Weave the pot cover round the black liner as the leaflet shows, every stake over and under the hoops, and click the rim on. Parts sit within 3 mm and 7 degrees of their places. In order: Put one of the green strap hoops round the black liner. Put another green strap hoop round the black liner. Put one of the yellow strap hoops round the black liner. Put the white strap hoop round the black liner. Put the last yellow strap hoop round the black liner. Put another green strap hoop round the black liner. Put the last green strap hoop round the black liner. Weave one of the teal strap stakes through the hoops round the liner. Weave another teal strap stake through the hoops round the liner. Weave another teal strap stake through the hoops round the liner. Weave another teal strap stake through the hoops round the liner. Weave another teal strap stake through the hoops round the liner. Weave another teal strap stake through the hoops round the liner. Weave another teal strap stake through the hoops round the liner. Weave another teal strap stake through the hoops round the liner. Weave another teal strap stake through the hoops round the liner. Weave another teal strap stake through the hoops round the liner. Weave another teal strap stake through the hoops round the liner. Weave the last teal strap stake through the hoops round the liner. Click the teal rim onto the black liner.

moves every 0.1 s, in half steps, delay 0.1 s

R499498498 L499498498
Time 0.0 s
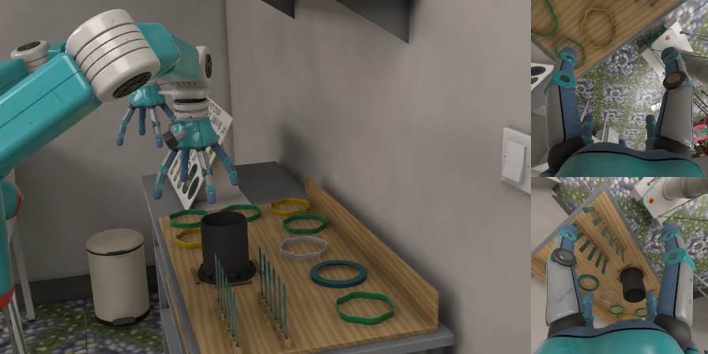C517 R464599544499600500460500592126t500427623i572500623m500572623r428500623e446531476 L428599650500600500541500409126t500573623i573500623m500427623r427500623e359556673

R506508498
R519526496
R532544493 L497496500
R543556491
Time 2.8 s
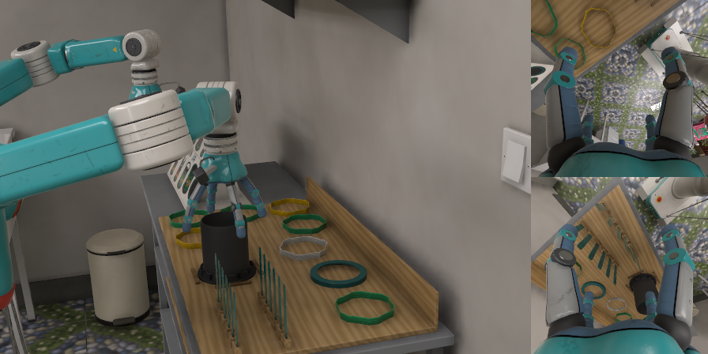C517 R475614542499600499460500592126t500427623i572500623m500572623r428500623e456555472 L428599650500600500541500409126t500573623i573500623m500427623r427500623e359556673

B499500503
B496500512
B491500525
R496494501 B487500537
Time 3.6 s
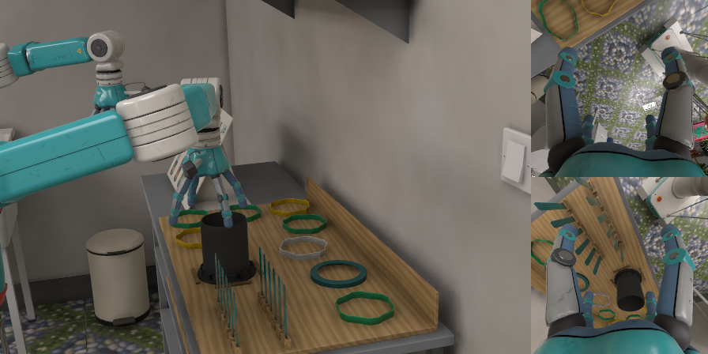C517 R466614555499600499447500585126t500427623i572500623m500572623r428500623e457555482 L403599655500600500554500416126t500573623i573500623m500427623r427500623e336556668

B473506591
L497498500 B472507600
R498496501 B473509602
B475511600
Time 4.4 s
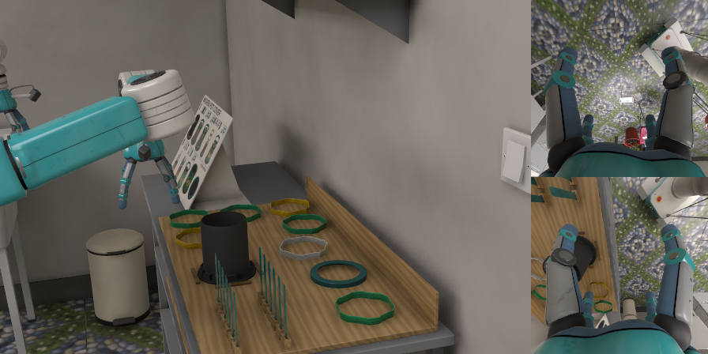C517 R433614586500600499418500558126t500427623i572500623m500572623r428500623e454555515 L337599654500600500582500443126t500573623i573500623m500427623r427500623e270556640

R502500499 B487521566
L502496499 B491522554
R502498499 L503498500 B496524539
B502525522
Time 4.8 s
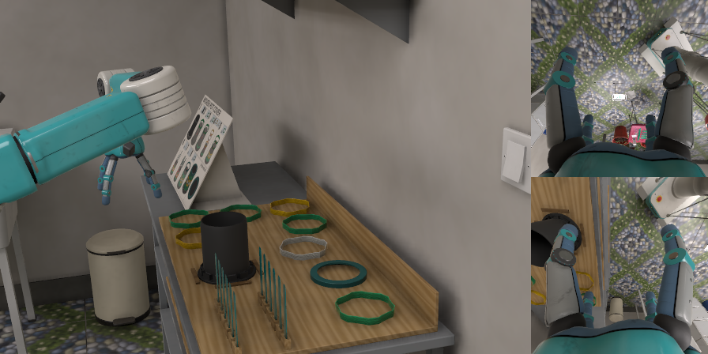C517 R422614594500600499412500547126t500427623i572500623m500572623r428500623e451555527 L318599650500600500589500454126t500573623i573500623m500427623r427500623e252556626

R500498500 B511526505
R502498499 L504498502 B520527484
B529526478
B538526477
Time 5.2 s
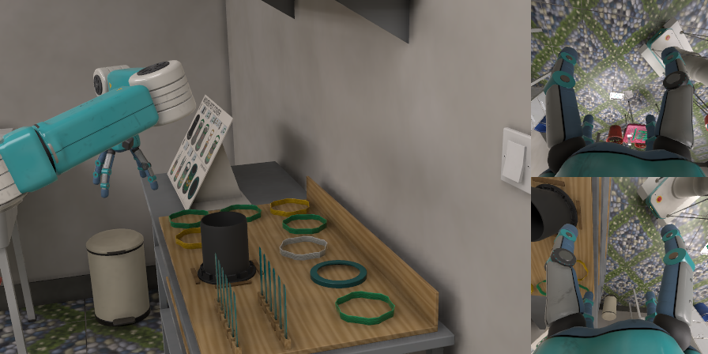C517 R420614607500600499409500541126t500427623i572500623m500572623r428500623e452555541 L313599656500600500591500460126t500573623i573500623m500427623r427500623e246556625

B546525477
B553524477
B559523477
B563521477
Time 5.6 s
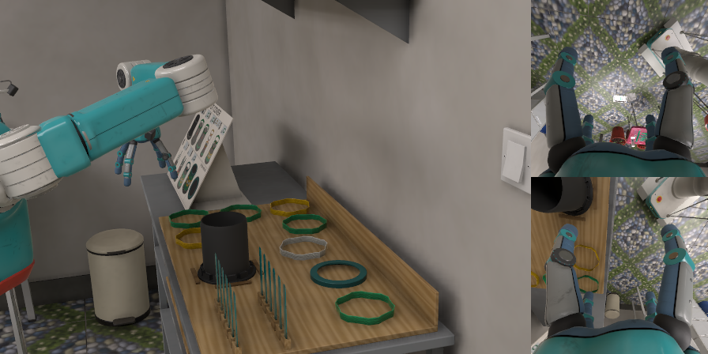C517 R429614627500600499409500541126t500427623i572500623m500572623r428500623e461555560 L322599676500600500592500460126t500573623i573500623m500427623r427500623e255556644

R500498500 B566520477
B567519477
B566518477
L500498497 B564517477
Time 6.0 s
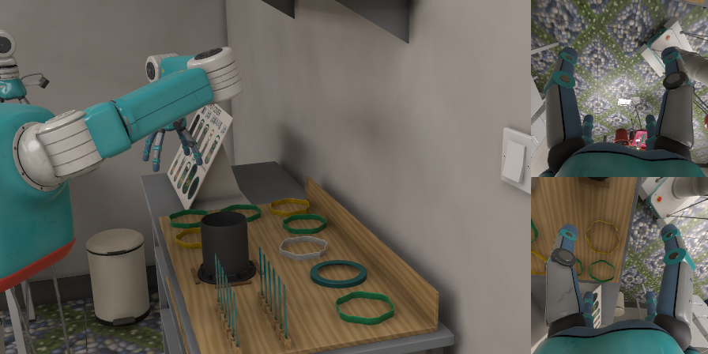C517 R443614657500600499409500541126t500427623i572500623m500572623r428500623e475555593 L335599706500600500592500460126t500573623i573500623m500427623r427500623e269556676

R499496496 B560516477
B554515476
B547514476
B539514476
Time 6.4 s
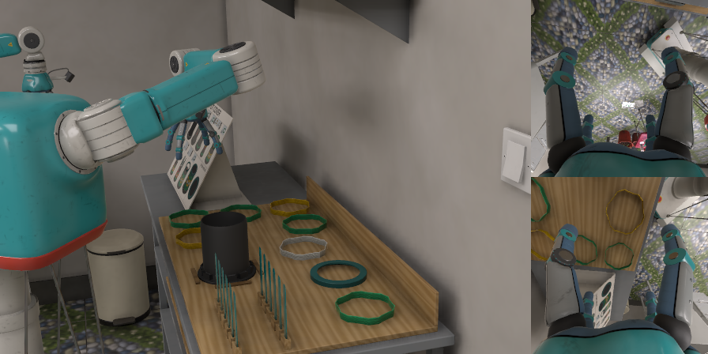C517 R451614676500600499409500541126t500427623i572500623m500572623r428500623e483555610 L344600726500600500592500460126t500573623i573500623m500427623r427500623e277556694

B530513476
B520513476
B510513476
B503513473
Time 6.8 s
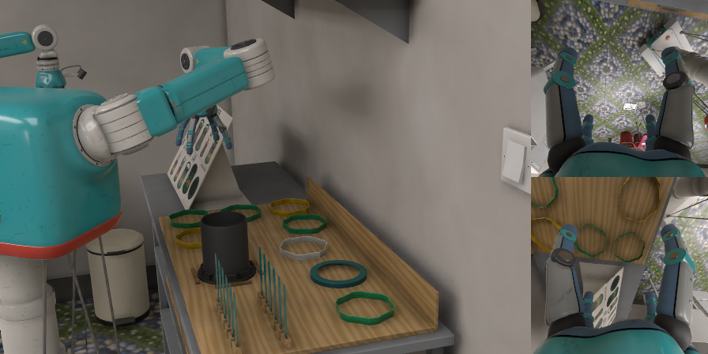C517 R457614686500600499409500542126t500427623i572500623m500572623r428500623e488555621 L350600736500600500591500459126t500573623i573500623m500427623r427500623e282556706

B500511476
B500510475
B500509466
L502498499 B499508455
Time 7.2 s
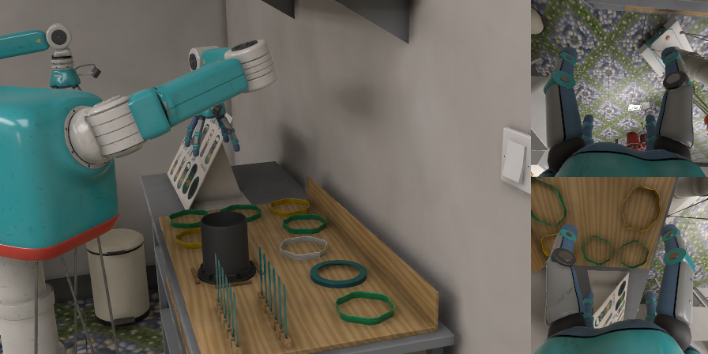C517 R463614678500600499413500549126t500427623i572500623m500572623r428500623e489555613 L360599737500600500588500452126t500573623i573500623m500427623r427500623e290556713

R502498496 B499507448
B499504443
R500498500 B500503436
L502498499 B500500430
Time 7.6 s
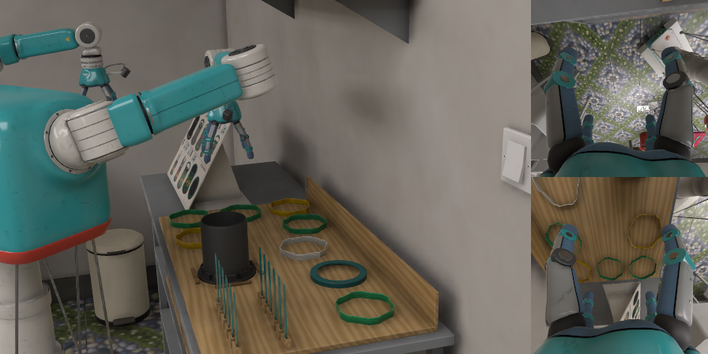C517 R473614660500600499423500563126t500427623i572500623m500572623r428500623e489555593 L382599735500600500578500437126t500573623i573500623m500427623r427500623e308556723

B501498425
B501495425
R500498500 L501498502 B501493424
B502490426
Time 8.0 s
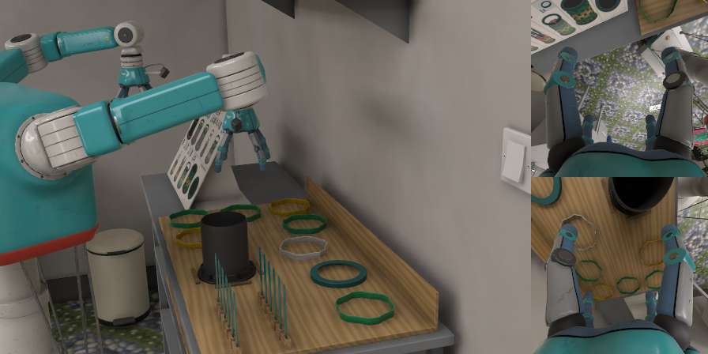C517 R483614634499600499439500579126t500427623i572500623m500572623r428500623e483555566 L411599728500600500562500422126t500573623i573500623m500427623r427500623e335556732

B502487431
B502484438
B501482445
B499479458
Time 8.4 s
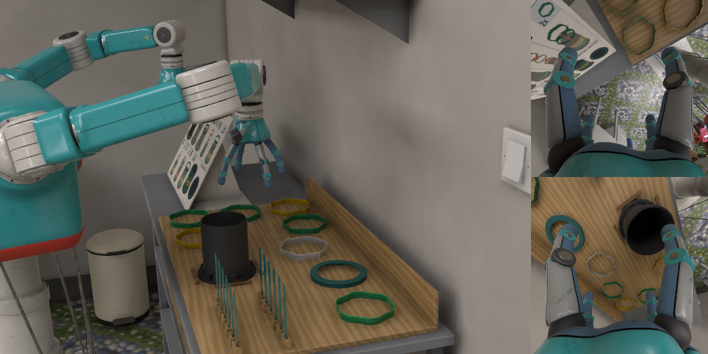C517 R488614607499600499459500591126t500427623i572500623m500572623r428500623e471555540 L440599715500600500542500409126t500573623i573500623m500427623r427500623e367556736

L496498501 B498477466
L493496500 B497475470
B496473480
R498498501 B496472486
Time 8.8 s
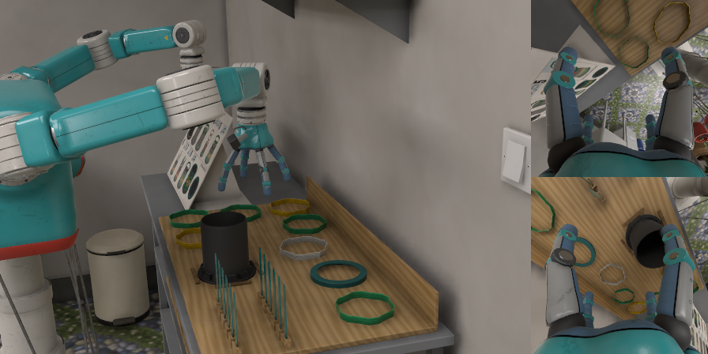C517 R489614596499600500467500594126t500427623i572500623m500572623r428500623e465555529 L451599708500600500534500406126t500573623i573500623m500427623r427500623e383556736

hold
R497496500 L496496498
hold
hold
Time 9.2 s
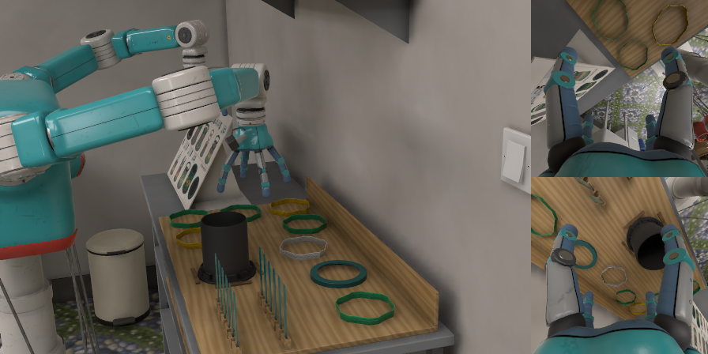C517 R488614595499600500469500595126t500427623i572500623m500572623r428500623e463555527 L452599707500600500532500405126t500573623i573500623m500427623r427500623e386556736

hold
hold
B500500500
Lt500506498i506500498m500494498r494500498
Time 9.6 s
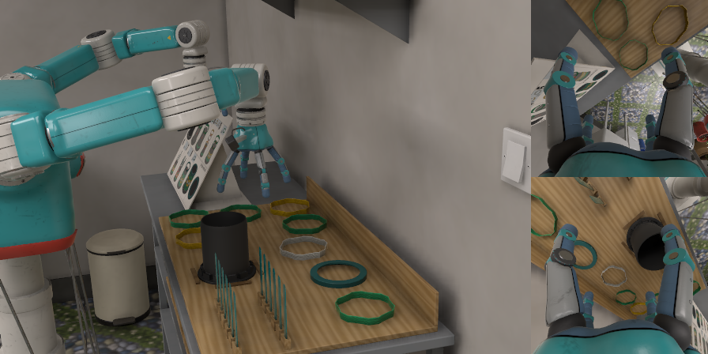C517 R488614594499600499469500595126t500427623i572500623m500572623r428500623e463555527 L452599707500600500532500405126t500573623i573500623m500427623r427500623e386556736

Lt500517491i517500491m500483491r483500491
Lt500526482i526500482m500474482r474500482
Lt500526479i526500478m500474478r474500478
Lt500517483i519500482m500481482r481500482
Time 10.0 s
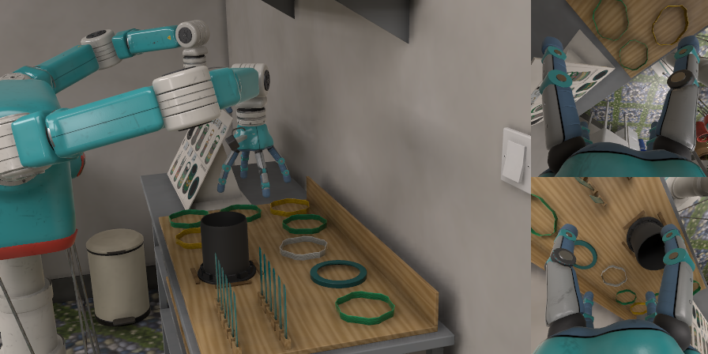C517 R488614595499600500469500595126t500427623i572500623m500572623r428500623e463555527 L452599707500600500532500405126t500592612i591500613m500409613r409500613e386556736

hold
Lt500504495
hold
R498496497 L494498499499500498500t500501500i496500504m500503504r504500504
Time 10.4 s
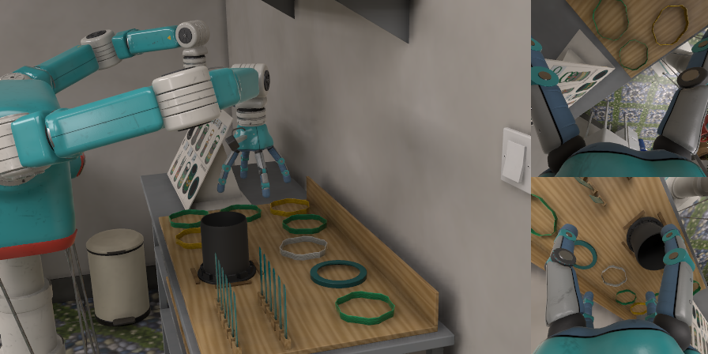C517 R488614595499600499469500595126t500427623i572500623m500572623r428500623e463555527 L452599707500600500532500405126t500603601i604500600m500396600r396500600e386556736

R504498485 L488506497495500494500t500490508i488500510m500512510r512500510
R512498469 L481516494491500487500t500489509m500512510
R519498451 L471524491484500482500t500490507i491500506m500510507r509500506
R522498439 L464526489481500477500t500497502i498500502m500504503r502500502
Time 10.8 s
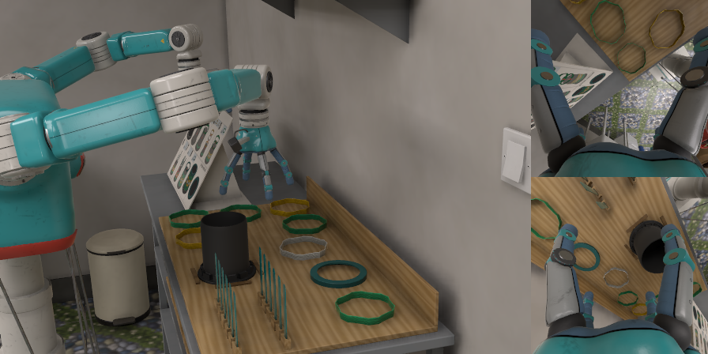C517 R490614590499600500469500595126t500427623i572500623m500572623r428500623e462555525 L449602706507600495532493405126t500595608i593500610m500407610r407500610e382557739

R521498437 L464526489478500474500t500500499i499500501m500501501r501500501
R520498443 L467524489477502472500t500499500
R517498455 L473518490475502473500t500499500i500500499r500500499
R512498469 L480514490475500473500t500493505i490500506m500512507r510500506
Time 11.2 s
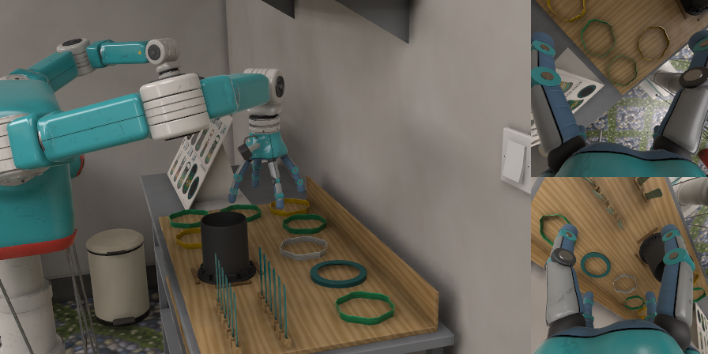C517 R495615577499600500469500595126t500427623i572500623m500572623r428500623e460556515 L443608703526594478527471408126t500593609i591500612m500409611r409500612e366561747

R505498484 L486512491477500472500t500498502i499500500m500501500r501500500
L491510492477502472500t500495504i491500506m500508505r509500506
L497508490477502472500t500502499i504500497m500495496r496500497
L503508488477500472500
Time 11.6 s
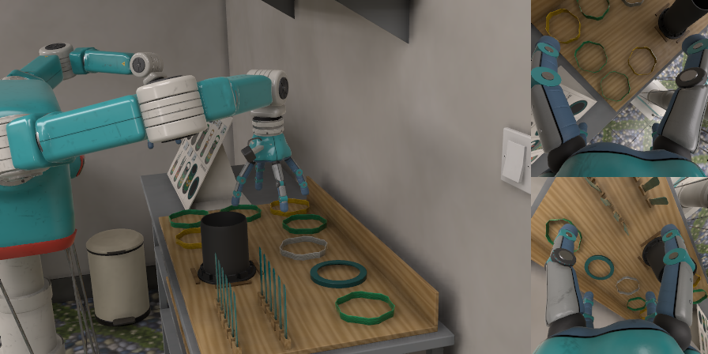C517 R496615574499600500469500595126t500427623i572500623m500572623r428500623e459556513 L441611701544581461519450416126t500588612i586500615m500414615r414500615e352564750

L509512486480498473500
L517514485479498471500m500497498
L521516485479496471500
L525518487480494473500
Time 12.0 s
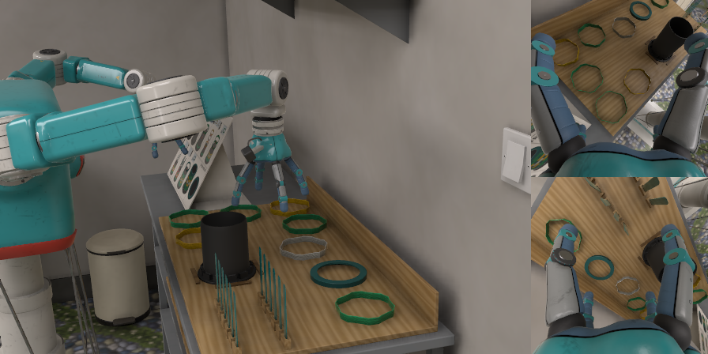C517 R496615574499600499469500595126t500427623i572500623m500572623r428500623e459556513 L445614697562560449506432427126t500591611i590500612m500410612r410500612e345569751

L531524485481492471500
L536530488483490470500
L541536492486488471500
L545540494489484471500
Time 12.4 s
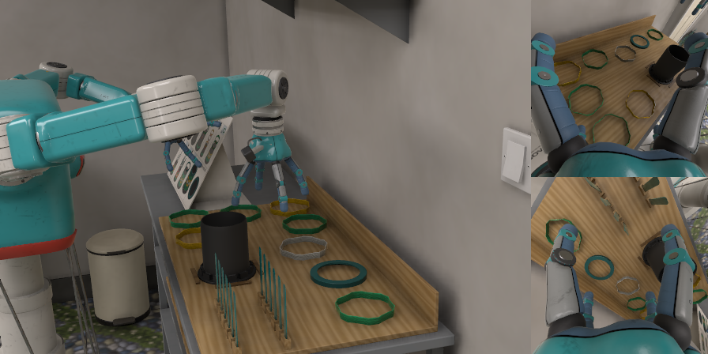C517 R496615574499600500469500595126t500427623i572500623m500572623r428500623e459556513 L452619695574541447496423436126t500591611i590500612m500410611r410500612e347577751

L547542500491482474500e551518495
L546542506497480475500e551524492
L549546516503476478500
L549548523507472480500
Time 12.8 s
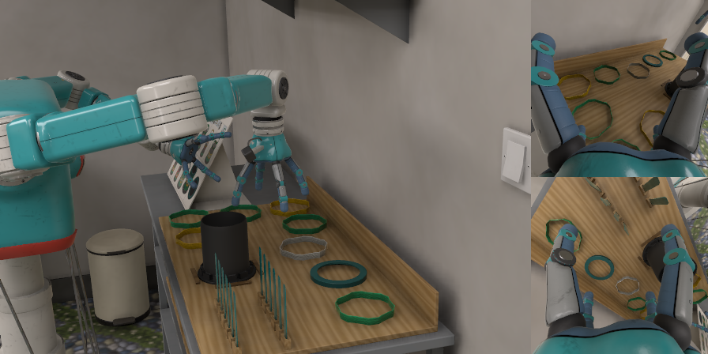C517 R496615574499600500469500595126t500427623i572500623m500572623r428500623e459556513 L464630696589521459490422438126t500591611i590500612m500410611r410500612e360587749

L545546527511472484500
L540542530513474488500
L529536523513480491500
L515534514509488496500
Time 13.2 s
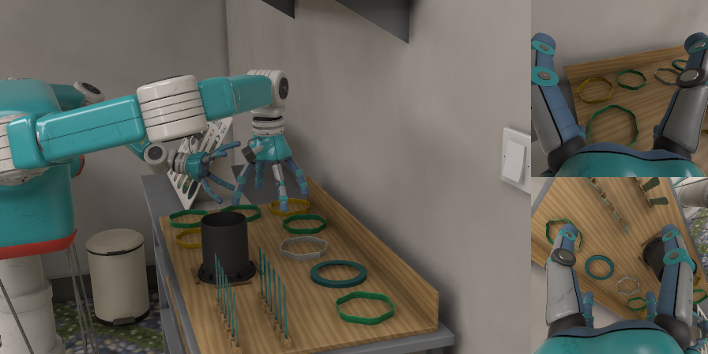C517 R496615574499600499469500595126t500427623i572500623m500572623r428500623e459556513 L474640702596514478494429430126t500591611i590500612m500410611r410500612e368595745

L505522506
L501508502
hold
hold
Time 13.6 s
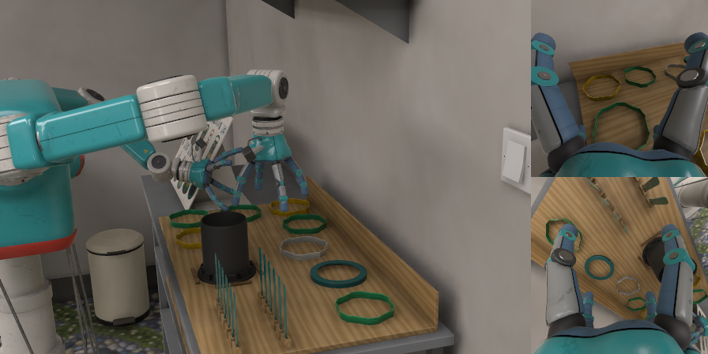C517 R496615574499600499469500595126t500427623i572500623m500572623r428500623e459556513 L475644703597514480495430429126t500591611i590500612m500410611r410500612e369597744

hold
hold
L497494500
L497492500
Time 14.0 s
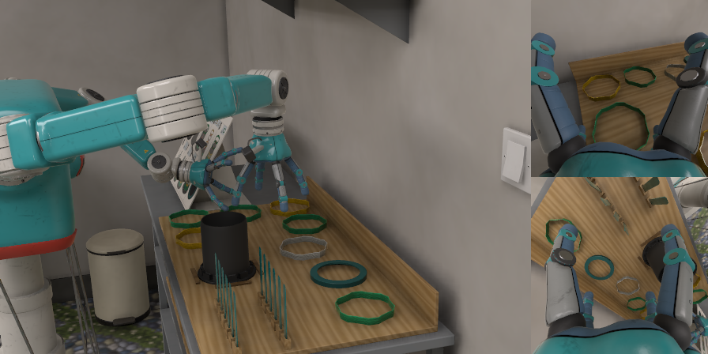C517 R496615574499600499469500595126t500427623i572500623m500572623r428500623e459556513 L475643703597514480496430429126t500591611i590500612m500410611r410500612e369597744

hold
hold
L499500498
R498496497 L496514498
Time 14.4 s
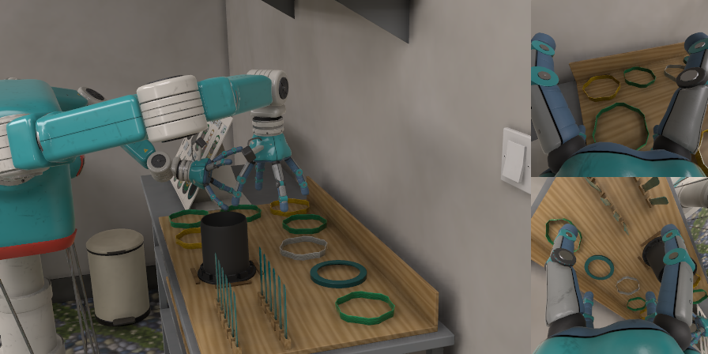C517 R496615574499600499469500595126t500427623i572500623m500572623r428500623e459556513 L475643703597514480495430429126t500591611i590500612m500410611r410500612e369597744

L495530496
L496536495500498500500
L499530498
L505518496
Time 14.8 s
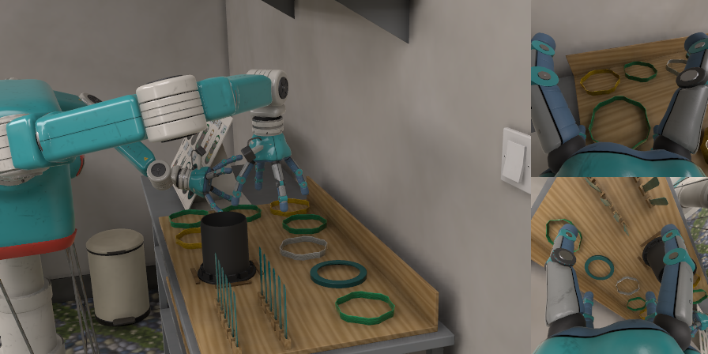C517 R496615574499600499469500595126t500427623i572500623m500572623r428500623e459556512 L474650702597514481496430429126t500591611i590500612m500410611r410500612e370601743

L510506497
L508500497
hold
hold
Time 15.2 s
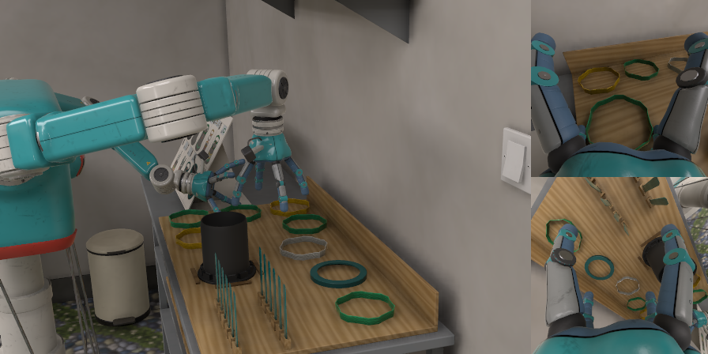C517 R496615574499600499469500595126t500427623i572500623m500572623r428500623e459556512 L476652702597514481496430429126t500591611i590500612m500410611r410500612e371603742

L497500500t500497503i496500503m500504503r504500503
L498502501t500490508i495500504m500505504r505500504
R498498501
L499500498t500494504i495500504m500505504r505500504
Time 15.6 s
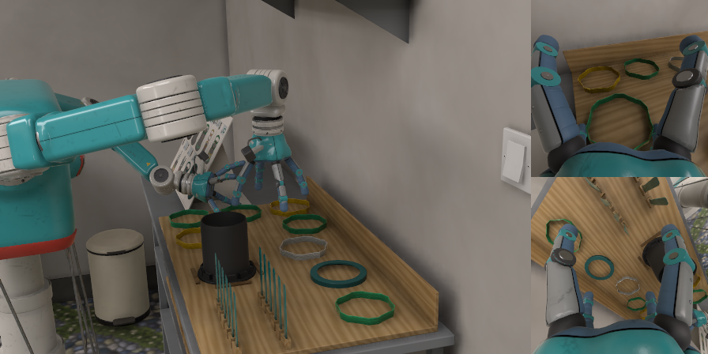C517 R496615574499600499469500595126t500427623i572500623m500572623r428500623e459556512 L476653702597514481496430429126t500586615i587500614m500412614r412500614e371604741

Lt500497502i494500504m500501500r501500500
Lt500497501i495500503m500506503r506500503
Li495500502m500507503r507500503
Lm500507504
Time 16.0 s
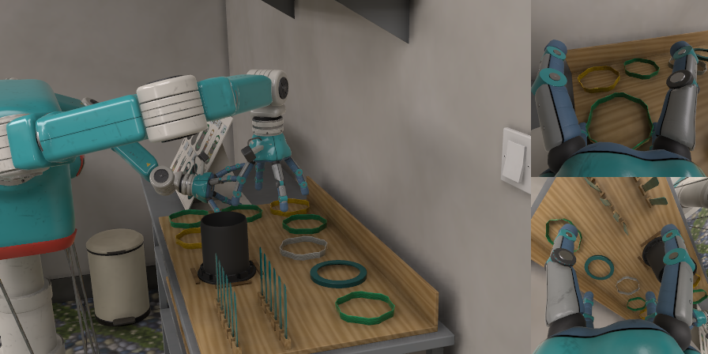C517 R496615574499600499469500595126t500427623i572500623m500572623r428500623e459556513 L476653702597514481496430429126t500579619i581500618m500414615r414500615e371604741

hold
L497494500
L498474497
L498450491498502501500
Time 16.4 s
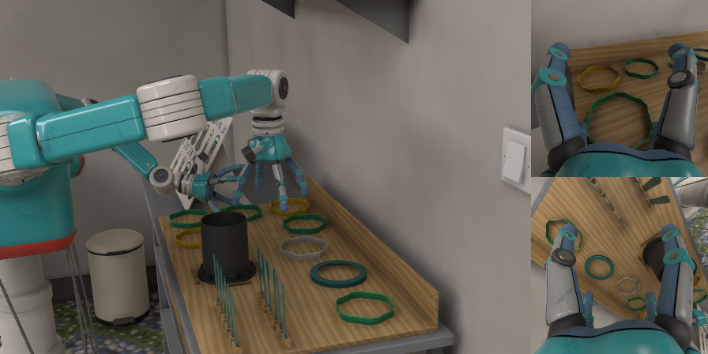C517 R496615574499600499469500595126t500427623i572500623m500572623r428500623e459556513 L476651702597514481496430429126t500579619i579500618m500414615r415500615e371603742

L500434470494510505500e507452512
L500428446490516507500
L501430427492518509500
L503432416494518509500
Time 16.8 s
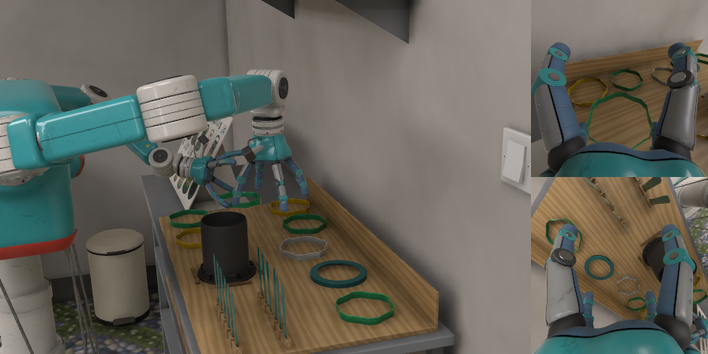C517 R496615574499600499469500595126t500427623i572500623m500572623r428500623e459556513 L476639693595517472494426433126t500579619i579500618m500414615r415500615e372595744

L505440409498516507500
L507446405502512503500
L506448404506508501500
L503448403509506498500
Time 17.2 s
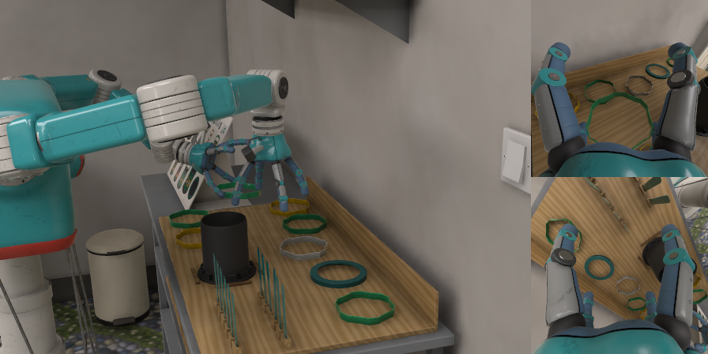C517 R496615574499600499469500595126t500427623i572500623m500572623r428500623e459556513 L477626673590521462489426434126t500579619i579500618m500414615r415500615e382584741

L500448406509502498500
L493444406507500500500
L488444407504498499500
L483448406
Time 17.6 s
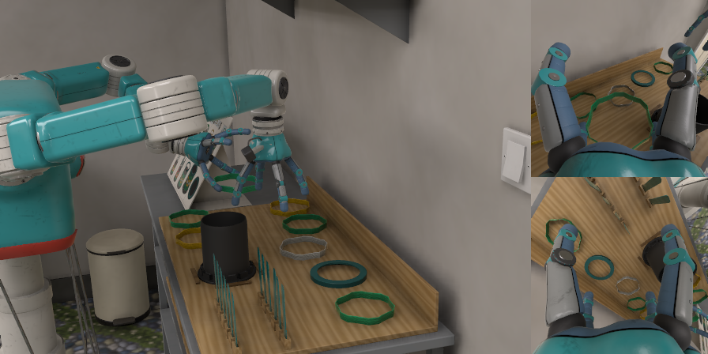C517 R496615574499600499469500595126t500427623i572500623m500572623r428500623e459556513 L476614650590522463488430429126t500579619i579500618m500414615r415500615e399571729

L480456403499496498500e559470432
L478470399499494498500
L478490397498494497500
L480508398497494492500
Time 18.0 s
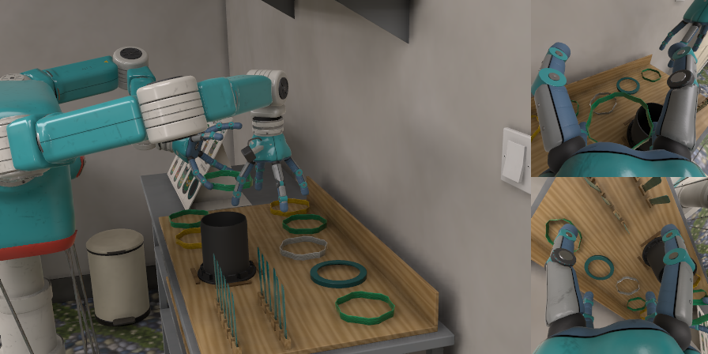C517 R496615574499600499469500595126t500427623i572500623m500572623r428500623e459556513 L472608631591521465490430429126t500579619i579500618m500414615r415500615e408567717

L480524405498492491500
L484534417500492490500
L489536441500496493500
L493530468499498496500
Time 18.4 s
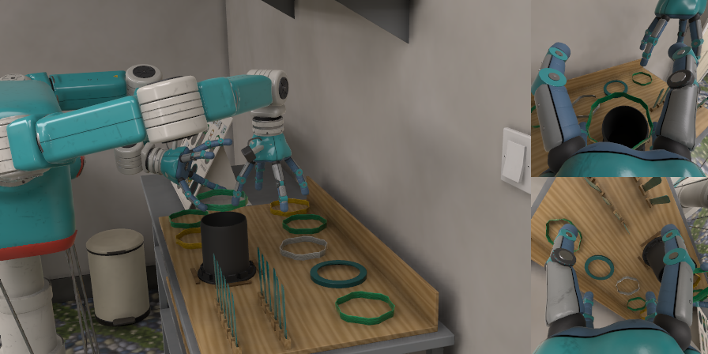C517 R496615574499600500469500595126t500427623i572500623m500572623r428500623e459556513 L468615610594515470489430430126t500579619i579500618m500414615r415500615e420579693

L496514488
L498504497
hold
hold
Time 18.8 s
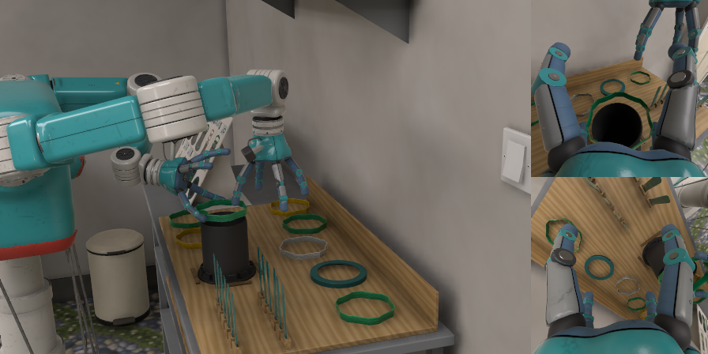C517 R496615574499600499469500595126t500427623i572500623m500572623r428500623e459556513 L468617609595514471489430430126t500579619i579500618m500414615r415500615e420581691

hold
hold
hold
hold
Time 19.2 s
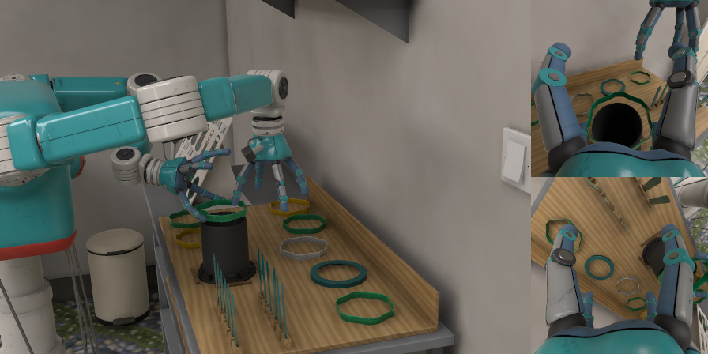C517 R496615574499600499469500595126t500427623i572500623m500572623r428500623e459556513 L468617609595514471489430430126t500579619i579500618m500414615r415500615e420581691

hold
hold
hold
hold
